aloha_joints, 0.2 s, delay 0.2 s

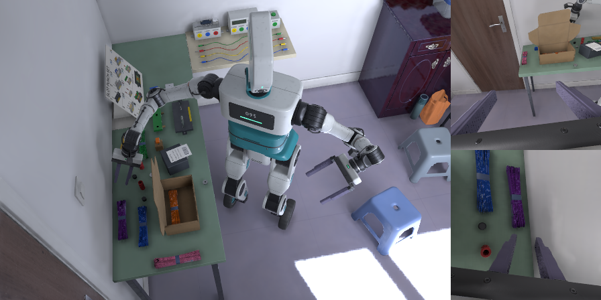R joints 14 63 -8 103 47 -80 -10, 507 -509 134, 45 -21 -87, 33 -87 37, 40. L joints -34 32 73 133 -64 93 -45, 280 344 293, 59 -65 -47, -75 -66 -3, 128. Torso joints 371. Base. Camera 1118 390 1673, -51 -28 -81, -42 91 -5
[-0.588, 0.558, 1.271, 2.315, -1.114, 1.622, -0.789, 1.00, 0.243, 1.096, -0.132, 1.797, 0.815, -1.398, -0.170, 0.31, 0.371, 0.000, 0.000, 0.000]

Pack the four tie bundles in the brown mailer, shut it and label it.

[-0.588, 0.558, 1.273, 2.315, -1.112, 1.623, -0.788, 1.00, 0.671, 0.826, -0.389, 1.350, 0.821, -1.406, -0.550, 0.31, 0.371, 0.000, 0.000, 0.000]
